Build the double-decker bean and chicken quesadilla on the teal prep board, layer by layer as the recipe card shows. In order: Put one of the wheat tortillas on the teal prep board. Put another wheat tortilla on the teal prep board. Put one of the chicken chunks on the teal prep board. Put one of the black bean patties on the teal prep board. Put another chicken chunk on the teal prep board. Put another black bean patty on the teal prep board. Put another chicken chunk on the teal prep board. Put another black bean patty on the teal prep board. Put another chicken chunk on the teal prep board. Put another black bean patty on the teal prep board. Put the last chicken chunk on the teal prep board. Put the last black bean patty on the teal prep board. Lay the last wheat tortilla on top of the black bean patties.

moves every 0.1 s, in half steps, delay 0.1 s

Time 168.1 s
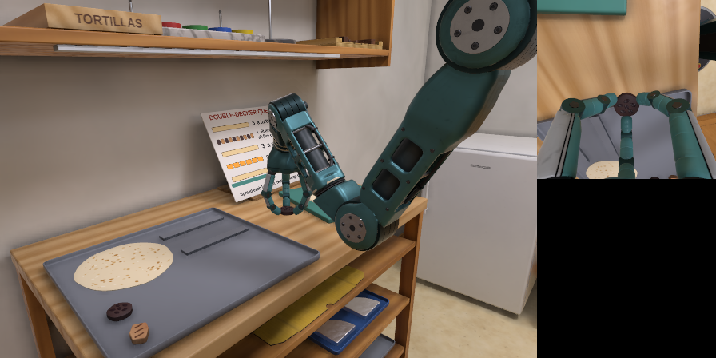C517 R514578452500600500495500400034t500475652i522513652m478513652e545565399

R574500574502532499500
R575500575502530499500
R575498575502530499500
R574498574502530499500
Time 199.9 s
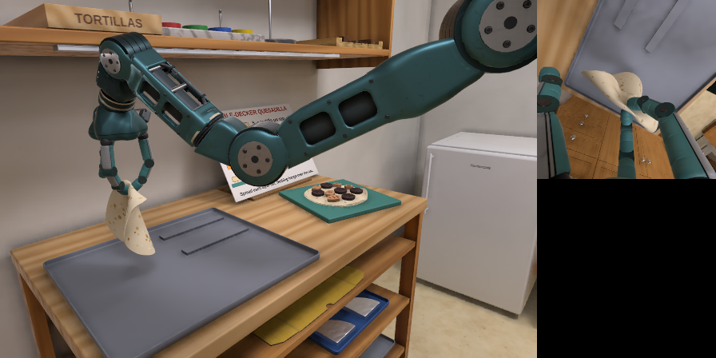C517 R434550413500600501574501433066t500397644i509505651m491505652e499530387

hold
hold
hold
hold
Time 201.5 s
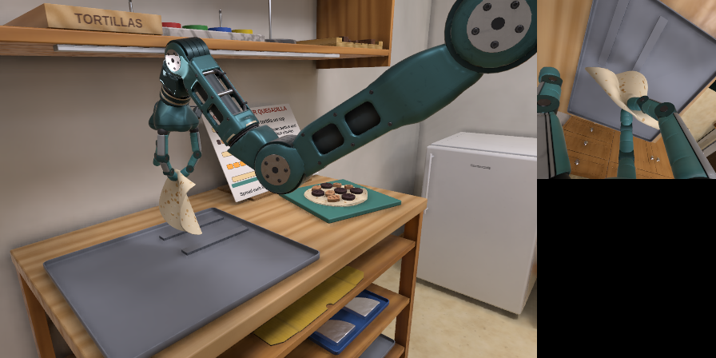C517 R454550435495600498562501422066t500397644i509505651m491505652e509538400

R570502582497516503500
R570500582497516503500
R572502581497516503500
R571502579498516504500
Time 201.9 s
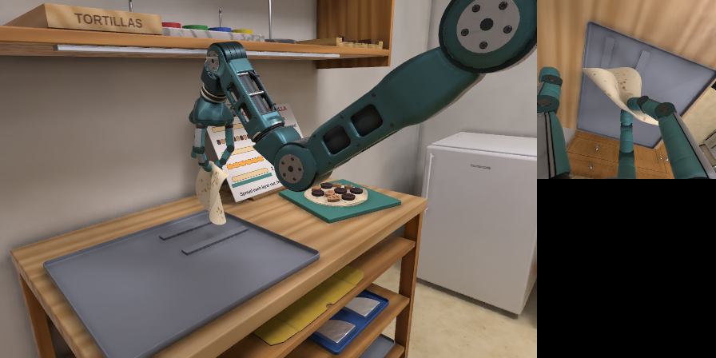C517 R470550453492600497552501415066t500397644i509505651m491505652e518541410

R571502579498516504500
R572502581498516504500
R570500582498516504500
R569500580498514504500
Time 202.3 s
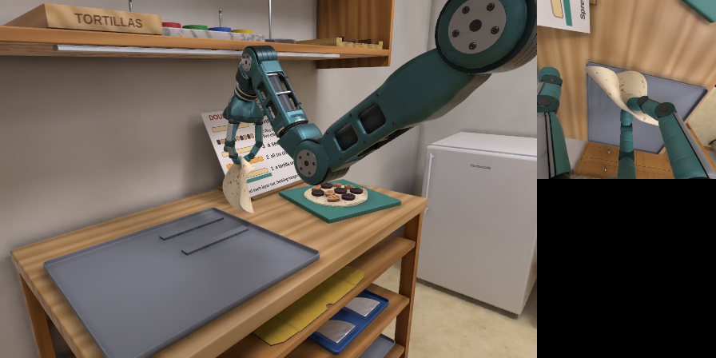C517 R486551470488599496541501409066t500397644i509505651m491505652e528542420

R571502579497514503500
R571502579498516504500
R571502579498516504500
R570506575500516503500
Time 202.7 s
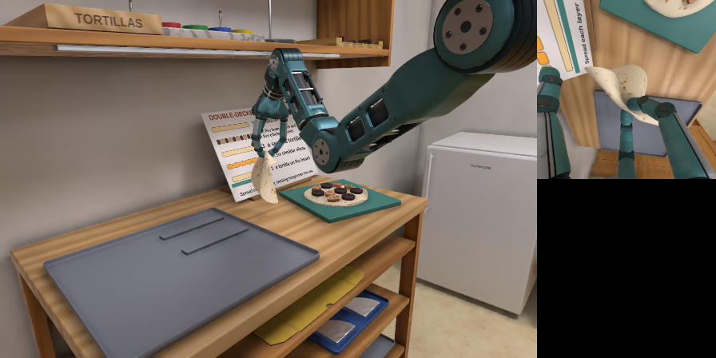C517 R501551488485599495531500405066t500397644i509505651m491505652e538539430

R563518564502516496500
R556530552502514490500
R551536543504514486500
R552536540506514485500
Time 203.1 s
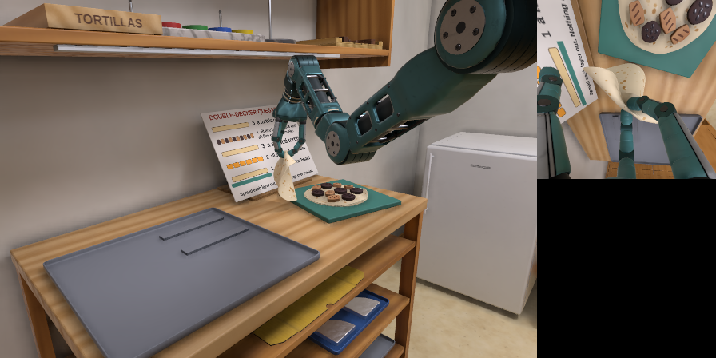C517 R515556502488599497520499402066t500397644i508505651m491505652e545536435

R555528535505516481500
R560518528502518475500
R563512526503518472500
R562510524503518472500
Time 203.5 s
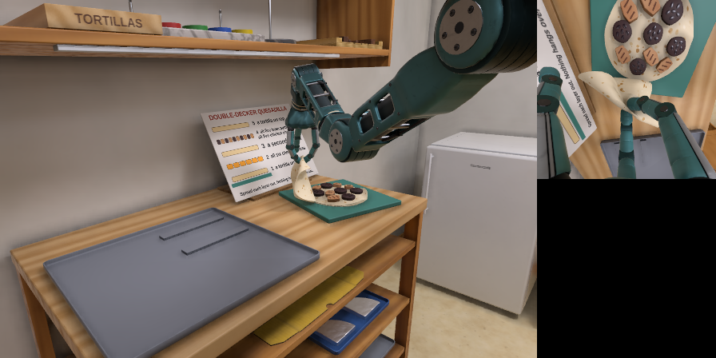C517 R528562509504600499507499400066t500397644i508505651m491505652e547535437

R563510520503518472500
R565508516501518473500
R566508511500516474500
R568508506498514476500
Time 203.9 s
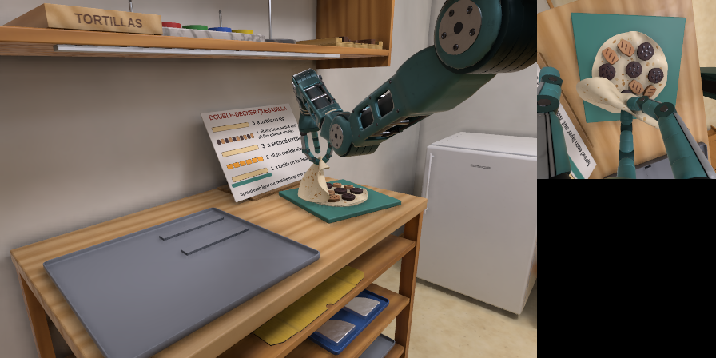C517 R543564513524597498493499400066t500397644i508505651m491505652e548533438

R566514505499512477500
R561522504499510480500
R551538502499506486500
R544548503500502490500
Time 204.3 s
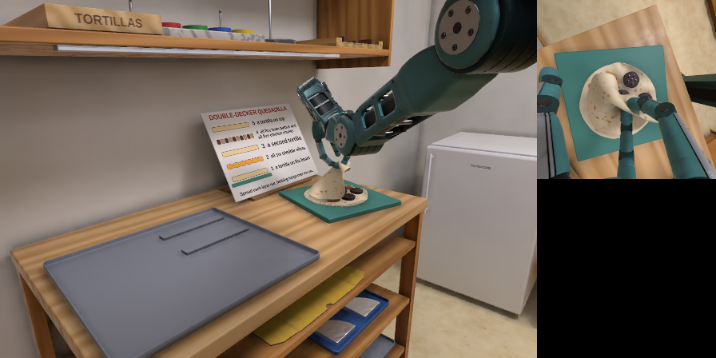C517 R558568514539592494484500401066t500397644i508505651m491505652e550533439

R537552501500500497500
R530550499502500506500
R524544498504502520500
R517538499504502530500
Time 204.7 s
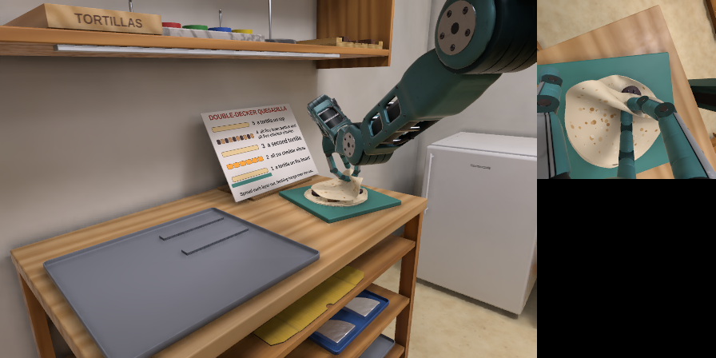C517 R565579514537593494484500401066t500397644i508505651m491505652e555538437

R512526498506502536500
R507514499508500538500
R504510499506500536500
R504508499504500530500
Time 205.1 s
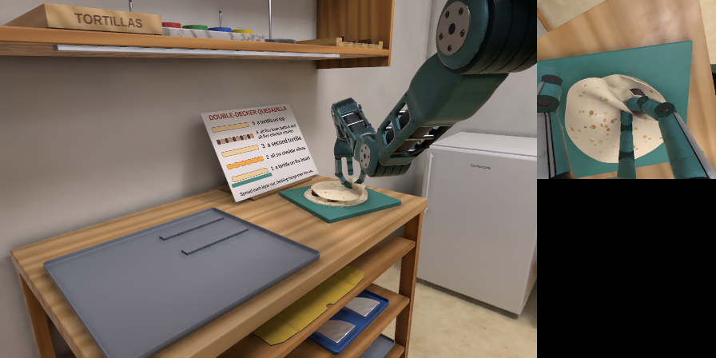C517 R567584514511599499483501401066t500397644i508505651m491505652e563544434

R503506500502500519500
hold
hold
R499502498
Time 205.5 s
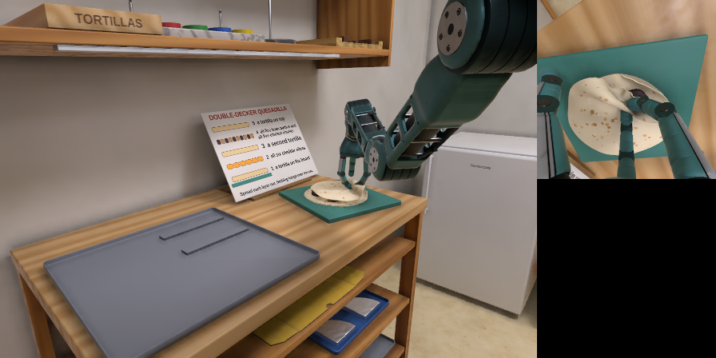C517 R567585514500600500483500401066t500397644i508505651m491505652e568546433

hold
hold
hold
hold
